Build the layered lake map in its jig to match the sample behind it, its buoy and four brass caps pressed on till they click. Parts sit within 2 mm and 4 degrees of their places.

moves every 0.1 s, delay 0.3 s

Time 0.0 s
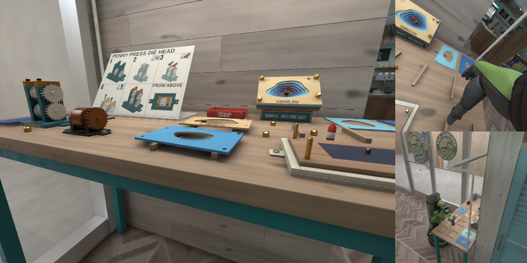C514 R608494310500600500556500583096t515488623i521606624m504606625r487607622e573504255 E534514

hold
R500499500
R500497500e500497500
R500493500e501494501
R500490500e501491501
R500486500e500487501
R500483500e500484501
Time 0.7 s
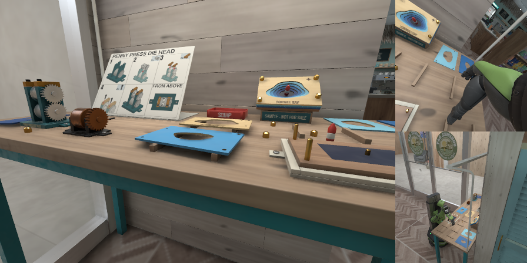C514 R608493310500600500556500583096t515488623i521606624m504606625r487607622e573504254 E534514

R500480500e500480500
R500478500e497473495
R500474500e491464487
R499472500e491464487
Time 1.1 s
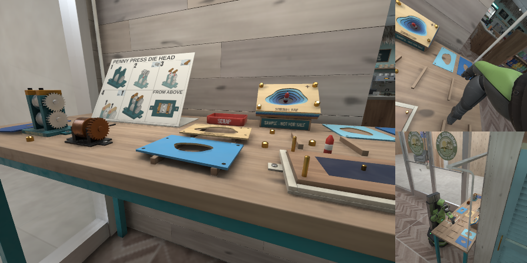C514 R608493310500600500556500583096t515488623i521606624m504606625r487607622e573505255 E534514

R499473500e495470493
R501475502e498475498
R501477502e501479501
R500477501e500478501
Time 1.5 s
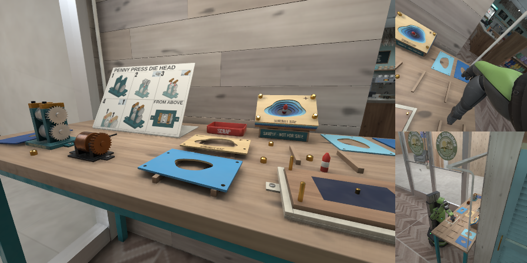C514 R608492310500600500556500583096t515488623i521606624m504606625r487607622e571501251 E534514

R500477501e500478501
R500475500e499476498
R500475500e499476499
R500475500e500477499
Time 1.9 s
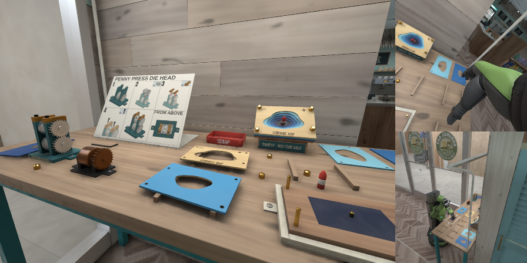C514 R608492310500600500556500583096t515488623i521606624m504606625r487607622e571501250 E534514

R501476501e500477500
R501476501e500477499
R500477500e501479501
R500476500e501479501
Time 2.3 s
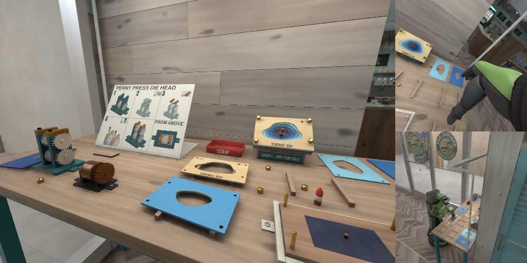C514 R608492310500600501556499583096t515488623i521606624m504606625r487607622e570500250 E534514

R500476501e500477500
R500475501e499476498
R500475500e499476498
R500477500e501479501
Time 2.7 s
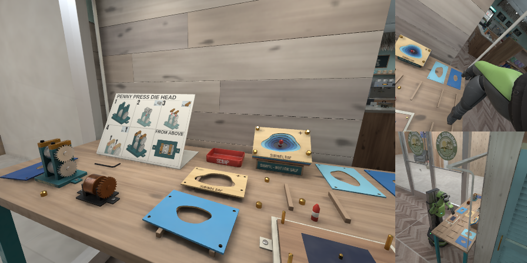C514 R608492310500600501556500583096t515488623i521606624m504606625r487607622e571501251 E534514

R501477501e501479501
R501477501e500478500
R500476500e499477499
R499476500e500477500
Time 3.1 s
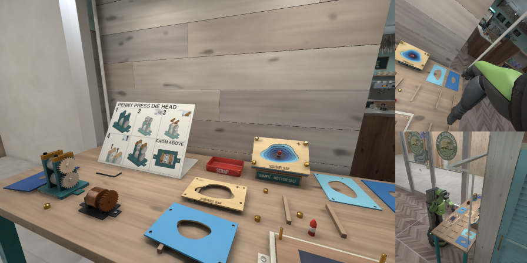C514 R608492310500600500556500583096t515488623i521606624m504606625r487607622e571500250 E534514

R500476501e500478501
R500476501e499477499
R500476500e500477500
R500475500e500477500
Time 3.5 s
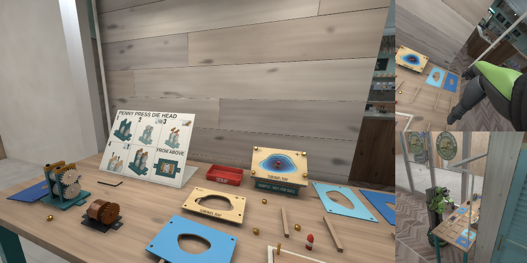C514 R608492310500600500556500583096t515488623i521606624m504606625r487607622e571501251 E534514

R500476501e500478500
R500476501e499476498
R500475500e499476498
R500476500e500477500
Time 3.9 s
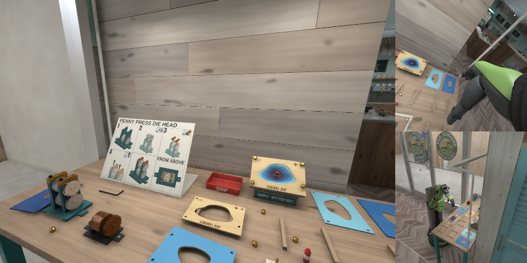C514 R608492310500600501556499583096t515488623i521606624m504606625r487607622e571501251 E534514

R501476500e501478501
R501477501e501479501
R500478501e503482504
R500481500e508490512
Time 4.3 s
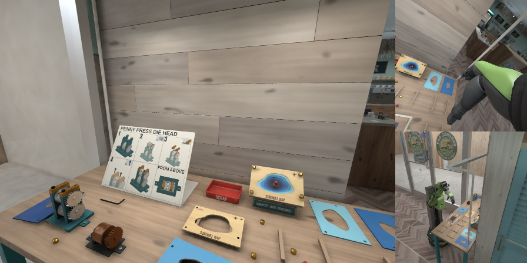C514 R608492310500600501556499583096t515488623i521606624m504606625r487607622e570500250 E534514

R500484500e509496514
R500488501e505494508
R500491500e501492502
R499494499e499494499
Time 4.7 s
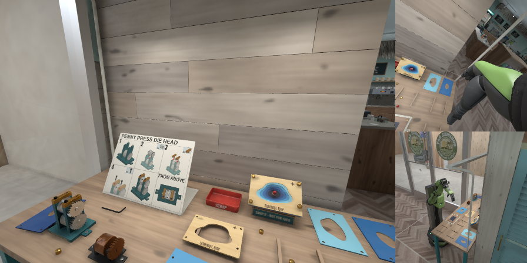C514 R608493310500600500556500583096t515488623i521606624m504606625r487607622e572503253 E534514

hold
hold
hold
Rm500498500
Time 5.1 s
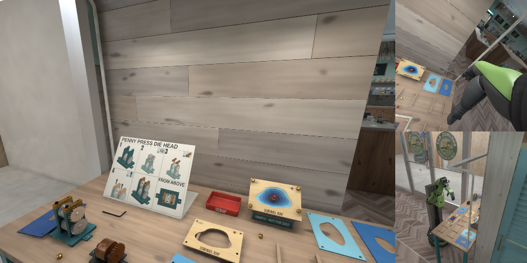C514 R608494311500600500556500583096t515488623i521606624m504606625r487607622e574504255 E534514

Ri498500500m500481499r500489501
Ri496500500m500456485r500458494
Ri495500500m502445462r502437467
Rm502460456r503450448
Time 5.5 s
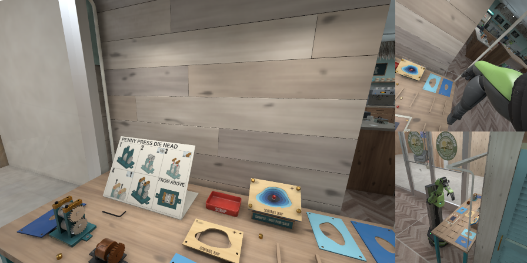C514 R608494311500600500556500583096t515488623i521606624m504605625r487606622e574504255 E534514

Ri498500500r502479458
Rr501496480
Rm500499494r500499493
Rt500501500i500499500m500500495r500500495
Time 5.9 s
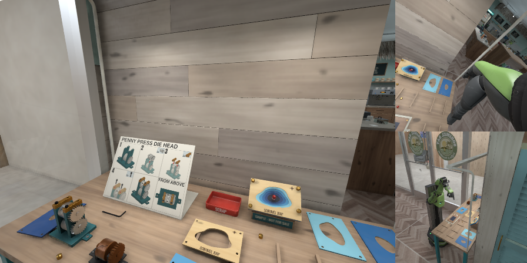C514 R608494311500600500556500583072t515488623i516604624m506545584r490540580e573504255 E534514

R503503502501501501500t500509501i500491501r500501496
R508507506502503501500t500513501i500489501
R519515514504507503500t500514499i500485495
R530523520506511505500t500512493i500486489
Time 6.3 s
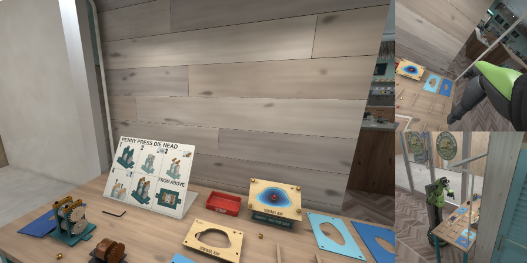C514 R609494311500600500556500583070t515489623i515604624m506544575r490540567e574504255 E534514

R537531522507514507500t500513486i500487483
R539533522508515507500t501513490i500494497
R537534520508516507500t500514497i501488498m500500498r500500498
R534535517508516507500t500502494i500499496m501500500r500499500
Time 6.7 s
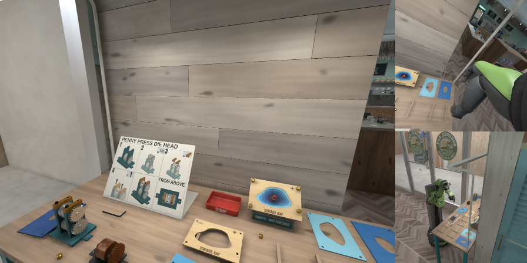C514 R618501317495600507565498576041t515507620i516583617m506544574r490540566e578509257 E534514

R532536515508516507500t500505496i501494496m500500499r500500499
R531537513508516507500t501512494i502489496m500500497r500501498
R530538511508517507500t499498501i500500497m500500501r500501500
R529539511508516507500t500493498i499508498r500500502
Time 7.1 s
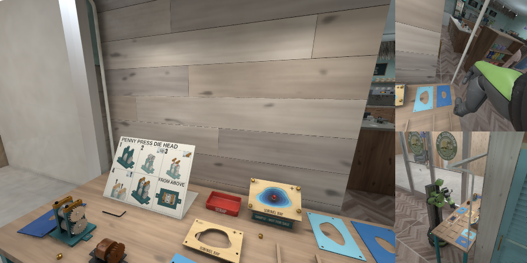C514 R633516326487597521581498558025t516519610i516575610m506544573r490540565e586521261 E534514

R529540511508516506500t500490499
R528541510508516506500
R527541509509516506500
R526541508509516505500t500499500
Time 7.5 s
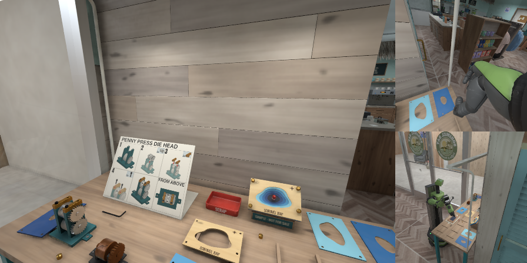C514 R645532331484592535593502537026t516518608i516576607m506543574r490541566e593536265 E534514

R525541507510516505500
R524541506510516505500
R522541504510516505500
R520541502510516505500
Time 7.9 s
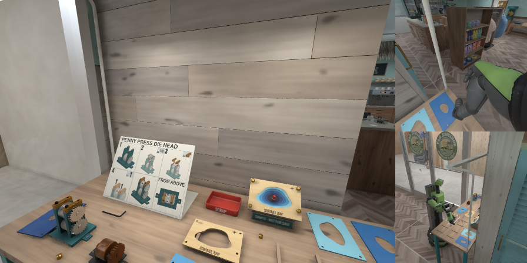C514 R657549336487585550599507515030t516516607i516579607m506544574r490540566e598551266 E534514

R519542501511515505500
R518543500511515505500
R517545498511515505500
R516546497511515505500
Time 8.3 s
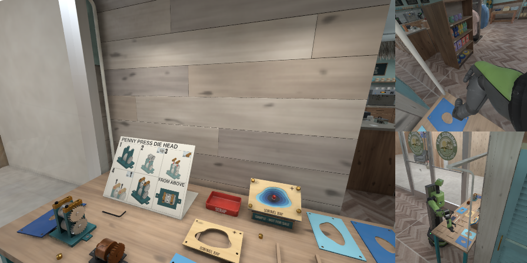C514 R666566338494576565599514493030t516516607i516579607m506544574r490540566e600566264 E534514

R513539497509512505500
R508526498507508503500
R504513498504504501500
hold
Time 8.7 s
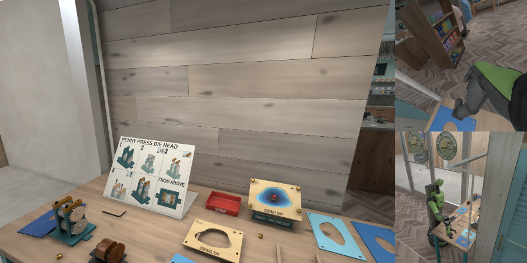C514 R674585338504564577594524475030t516516607i516579607m506544574r490540566e601582261 E534514

hold
R500500500500500500500
hold
R500499500
R500497500e500496500
R500493500e500492500
R499489500e500489500
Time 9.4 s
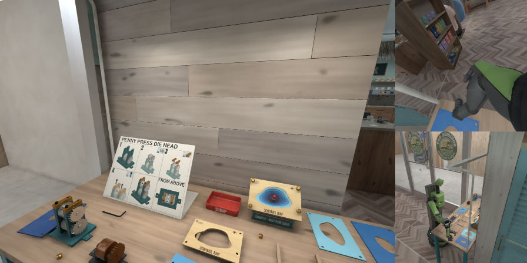C514 R676590338507560579592527471030t516516607i516579607m506544574r490540566e601587259 E534514

R499486500e500486500
R500482500e500482500
R500478500e500479500
R500475500e500477501
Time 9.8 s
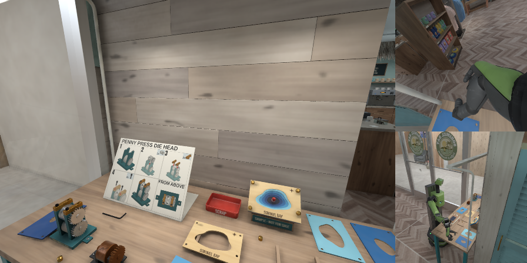C514 R676590337507561579592527471030t516516607i516579607m506544574r490540566e601587259 E534514

R500474500e501476501
R500476500e500477501
R500478500e500479500
R500480500e500480500
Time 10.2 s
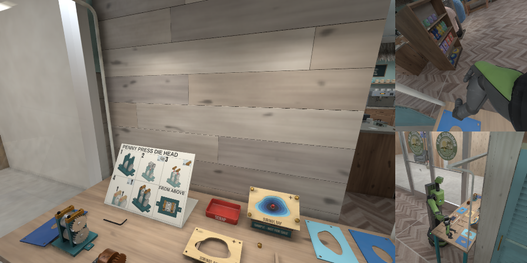C514 R676589338507561579592527472030t516516607i516579607m506544574r490540566e601586259 E534514

R500480500e500480500
R499479500e500479500
R499478500e500478500
R500478500e500477500
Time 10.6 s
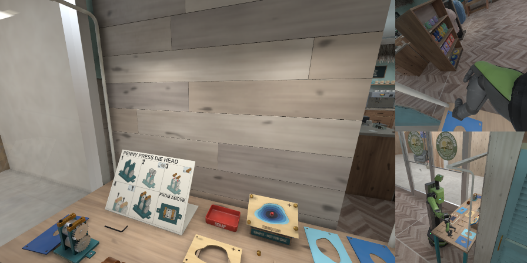C514 R676588338507561579592527472030t516516607i516579607m506544574r490540566e601586260 E534514

R500477500e500477500
R500477500e500477500
R500476500e500477500
R500478500e500478500
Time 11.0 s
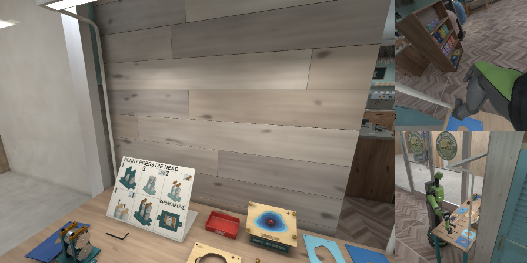C514 R676589337507561579592527472030t516516607i516579607m506544574r490540566e601586260 E534514

R499478500e500478500
R499479500e500478500
R500477500e500477500
R500477500e500476500
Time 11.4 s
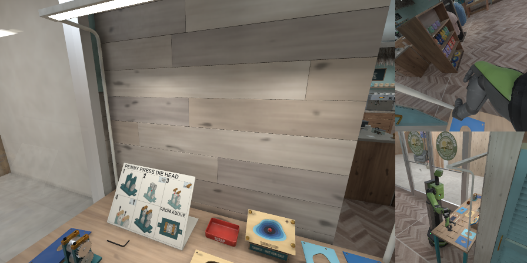C514 R676588337507561579592527472030t516516607i516579607m506544574r490540566e601586260 E534514

R500476500e500476500
R500476500e500476500
R500476500e500476500
R500477500e500477500
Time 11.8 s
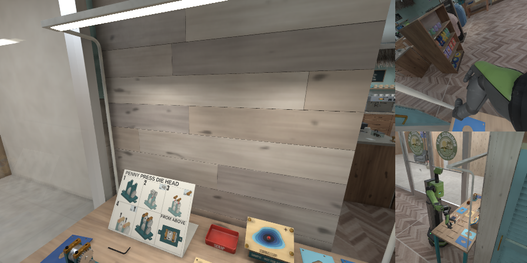C514 R676589337507561579592527471030t516516607i516579607m506544574r490540566e601585260 E534514

R499478500e500478500
R499478500e500478500
R500476500e500476500
R500476500e500476500
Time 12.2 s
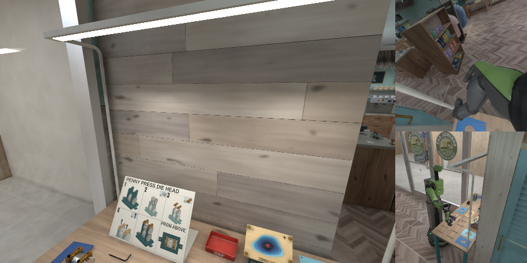C514 R676589337507561579592527471030t516516607i516579607m506544574r490540566e601586260 E534514

R500476500e500476500
R500477500e500477500
R500477500e500477500
R500477500e500477500
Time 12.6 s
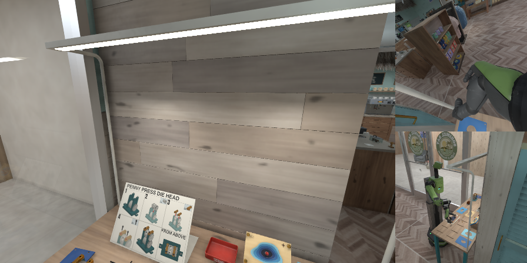C514 R676589337507561579592527471030t516516607i516579607m506544574r490540566e601586260 E534514

R499477500e500477500
R499478500e500478500
R500481500e500479500
R500485501e500482500
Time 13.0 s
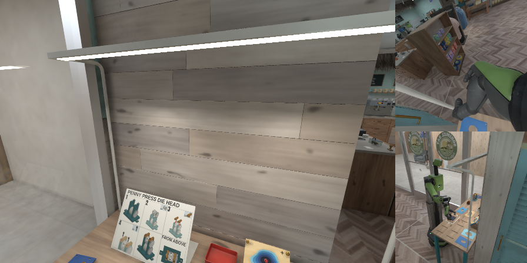C514 R676589337507561579592527471030t516516607i516579607m506544574r490540566e601586260 E534514

R500489500e500487500
R500492500e500492500
R500495500
hold
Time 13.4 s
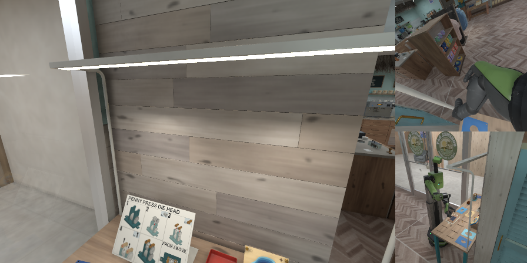C514 R676590337507561579592527471030t516516607i516579607m506544574r490540566e601587259 E534514

hold
hold
E497503
E480521
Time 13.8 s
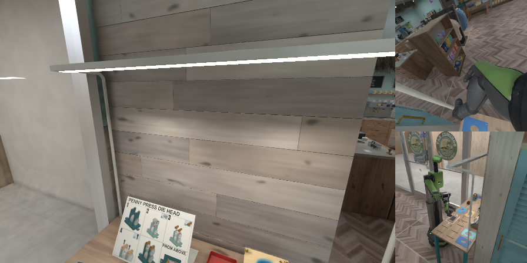C514 R676590337507561579592527471030t516516607i516579607m506544574r490540566e601587259 E534514

E452551
E419585
E393612
E382624
E387619
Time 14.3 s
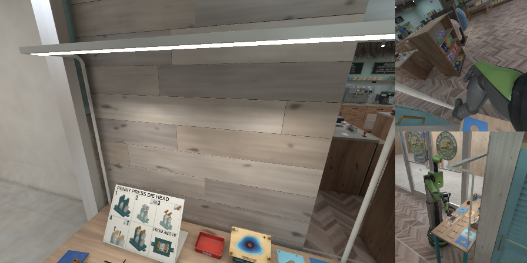C520 R662587356498561580595527482030t516516607i516579607m506544574r490540566e597584271 E528521

E410595
E443559
hold
hold
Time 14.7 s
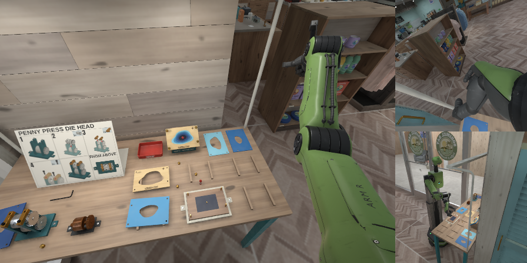C549 R584576421462561570592527527030t516516607i516579607m506544574r490540566e565573315 E500549

hold
hold
hold
hold
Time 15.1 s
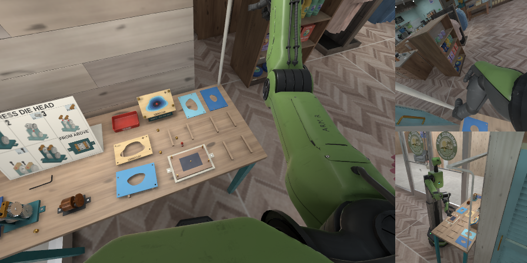C558 R556573433452561564588527540030t516516607i516579607m506544574r490540566e553570325 E492558

hold
B496500506
B488500517
B478499531
R497497496 B470499543
B463498552
R499498497 B456498561
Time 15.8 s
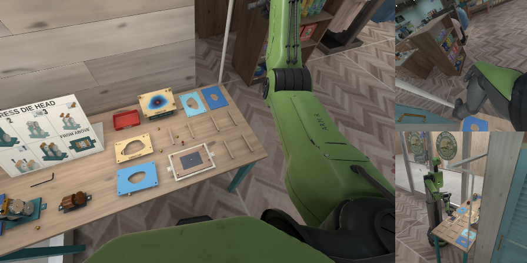C558 R556574433452561563587527540030t516516607i516579607m506544574r490540566e552570324 E492558

R500500499 B451497569
B447496574
R499499499 B444496578
R499499499500500500500 B443496577
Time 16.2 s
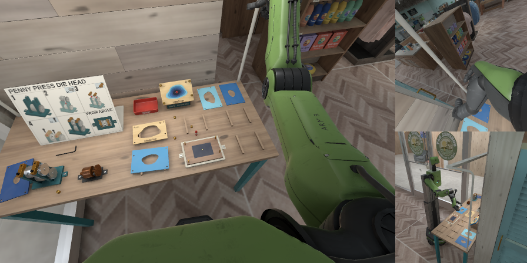C558 R555573434452561563587527541030t516516607i516579607m506544574r490540566e550570324 E492558

B445496577
B447496574
B451497568
B455497561
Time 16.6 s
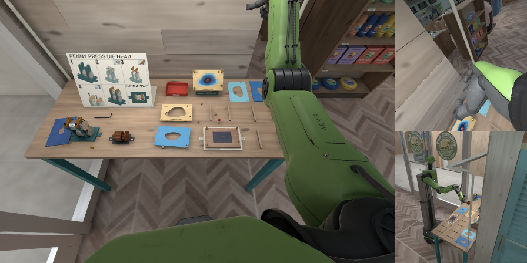C558 R555573434452561563587527541030t516516607i516579607m506544574r490540566e552570325 E492558

B461498554
R501500500 B469498543
B477499531
B486499519
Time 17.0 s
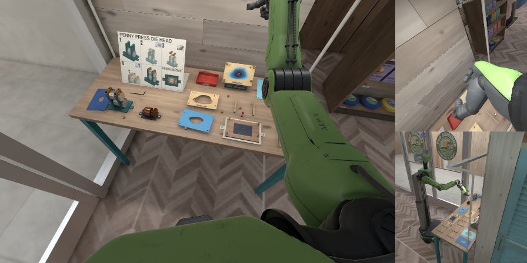C558 R555573434452561563587527541030t516516607i516579607m506544574r490540566e552570326 E492558

R502502503 B495499508
R502502503 B506499508
B518500518
B529500533
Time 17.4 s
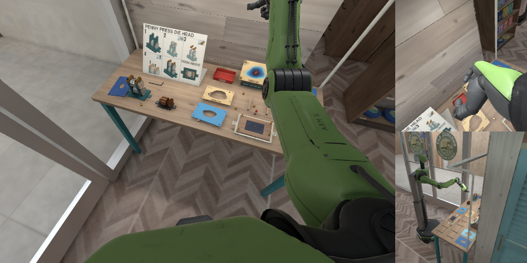C558 R556573434452561564587527540030t516516607i516579607m506544574r490540566e553570326 E492558

R495503506 B540501545
R495503505 B549502554
B556503562
R498501502 B562504567
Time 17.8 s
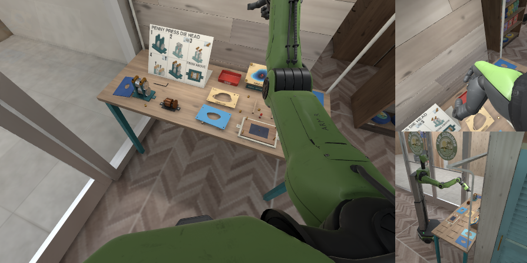C557 R556572434452560564587527540030t516516607i516579607m506544574r490540566e550570330 E492558

B566504571
B568505572
B568505573
B566505569
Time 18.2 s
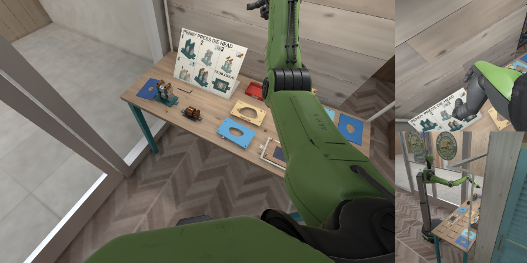C558 R555573434452560563587527541030t516516607i516579607m506544574r490540566e552570326 E492558

B561504563
B555504556
B547503548
R501497496 B537502536
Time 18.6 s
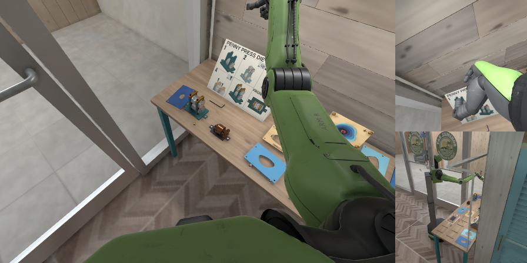C558 R555573434452561563587527541030t516516607i516579607m506544574r490540566e552570325 E492558

B526502525
R502498496 B514501514
R503497495
R503497495 B501501500
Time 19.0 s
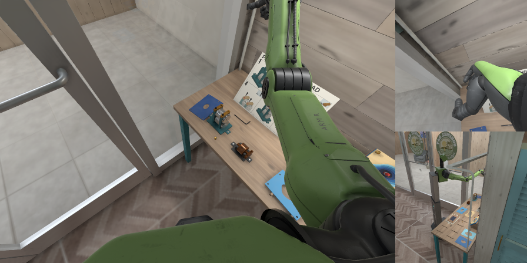C558 R555574433452561563587527540030t516516607i516579607m506544574r490540566e553570324 E492558

B502501502
B503501504
B504501505
B505501506
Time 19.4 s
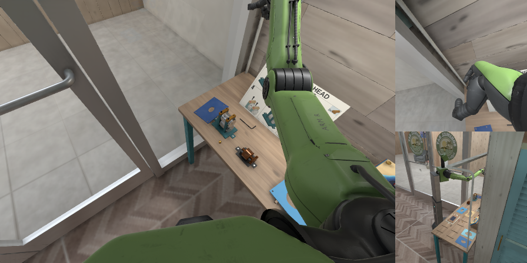C558 R556573433452561563588527540030t516516607i516579607m506544574r490540566e553570326 E492558

B506501506
B507501506
B507501507
B508501508
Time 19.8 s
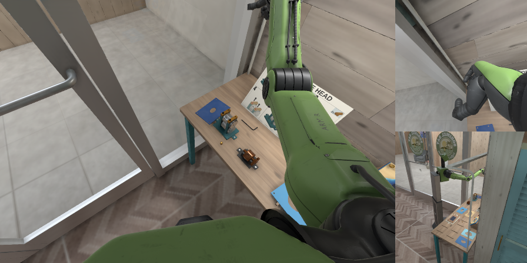C558 R556573433452561563587527540030t516516607i516579607m506544574r490540566e553570325 E492558

B509501509
B510501509
B510501509
B510501509
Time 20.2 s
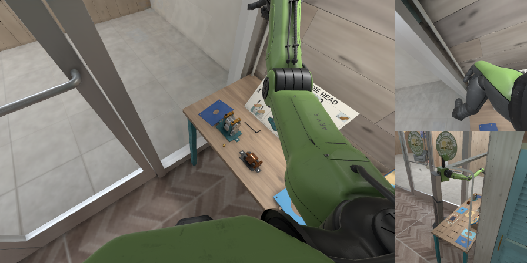C558 R556573434452561563587527540030t516516607i516579607m506544574r490540566e552570326 E492558

B511501510
B511501510
B511501510
B511501510
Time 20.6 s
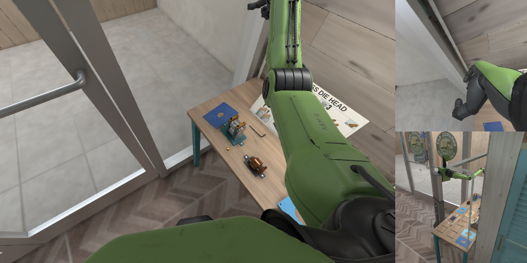C558 R556573433452561563587527540030t516516607i516579607m506544574r490540566e552570325 E492558

B511501510
B510501510
B510501510
B510501510
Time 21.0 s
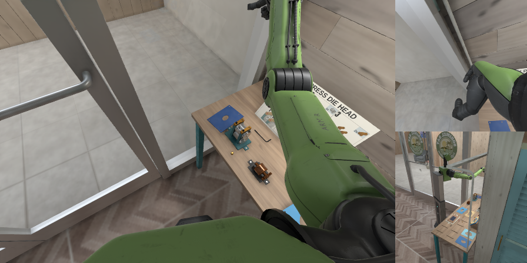C558 R556573433452561563587527540030t516516607i516579607m506544574r490540566e552570325 E492558

B509501508
B508501508
B508501508
B507501507
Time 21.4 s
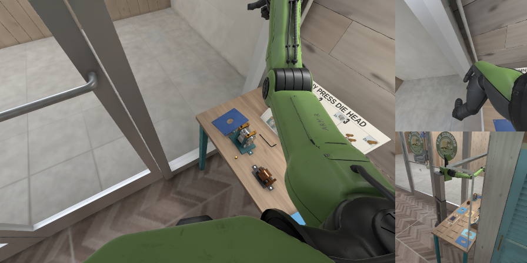C558 R556573433452561563587527540030t516516607i516579607m506544574r490540566e552570326 E492558

B506501506
B505501506
B504501505
B503501504
